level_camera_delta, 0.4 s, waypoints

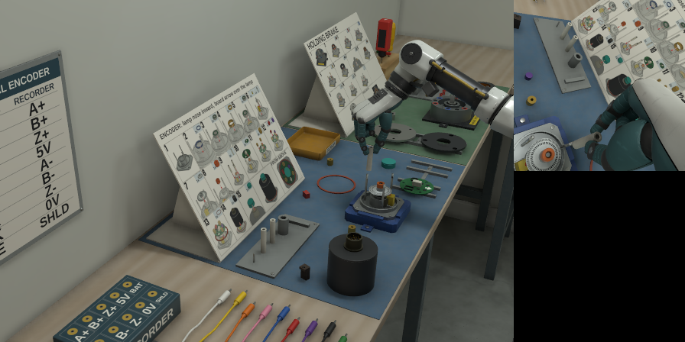R 257 634 1327, 0 100 0, -98 0 -20, 1, tips 15 34 124, 16 55 125, 7 45 63, -10 42 56, -22 42 51. Base. Camera 797, 0 46 89, 100 0 0

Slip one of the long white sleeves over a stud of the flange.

R496508498498500500499t501507497i501492498m500499500r500500500l501499500
